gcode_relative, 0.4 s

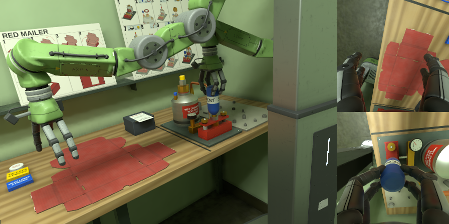R 227 149 193, 0 0 -100, 99 13 0, 28, tips 19 -21 146, 18 23 146, -18 24 146, -18 -23 146. L 73 763 179, 0 0 -100, 92 40 0, 126, tips 18 74 147, 18 -74 147, -18 -74 147, -18 74 147. Base. Camera -633 701 458, 88 -35 -31, -41 -91 -12

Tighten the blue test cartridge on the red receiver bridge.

T1 G91 G1 X-1.1 Y0.3 Z0.0 A-0.1 B0.0 C1.4 S27.0
T1 M100 (thumb) 0.1 -14.7 5.1
T1 M100 (index) -1.0 23.0 8.1
T1 M100 (middle) -1.0 23.0 8.0
T1 M100 (ring) -1.0 -24.2 8.2
